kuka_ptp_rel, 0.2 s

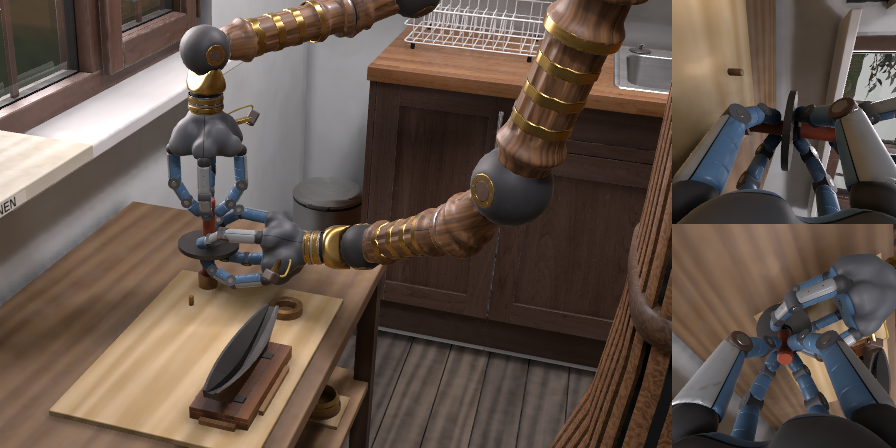R joints 21 52 -85 71 52 -82 -59, 711 -39 169, 0 0 -100, -33 94 0, 15, tips 0 -19 178, 21 0 178, 0 17 179, -15 0 178. L joints -35 11 -9 49 -104 -49 -12, 706 -41 85, 98 8 -16, 6 72 69, 34, tips 0 32 176, 22 3 177, -2 -21 176, -31 1 176. Torso joints 571. Base. Camera 132 1279 821, 23 -88 -43, -96 -27 5

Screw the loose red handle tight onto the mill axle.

R: PTP_REL {A1 -0.50, A2 -1.79, A3 2.82, A4 -0.07, A5 -2.72, A6 -1.63, A7 20.83}
R: GRIP(0.7)
R: SET_middle({middle_x 0.7, middle_y -0.2, middle_z -1.0})
R: SET_ring({ring_x -0.9, ring_y -0.1, ring_z 0.9})
L: PTP_REL {A1 0.00, A2 0.06, A3 -0.02, A4 -0.17, A5 -0.07, A6 -0.03, A7 0.14}
L: GRIP(19.0)
